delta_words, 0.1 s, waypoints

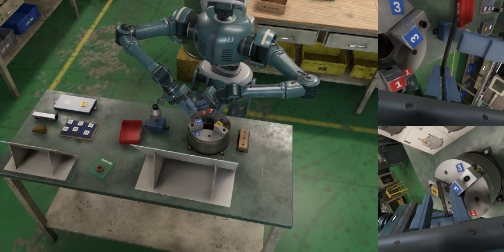R 20 1104 1056, 63 71 -31, -65 70 29, 30. L 57 1119 1104, -63 70 32, -63 -71 31, 5. Base. Camera 1326, 1 75 66, 100 -1 0

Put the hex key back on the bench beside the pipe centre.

R right 8 down 8 near 1 tipaway 0 L near 1 tipaway 0 close 5 B499500500
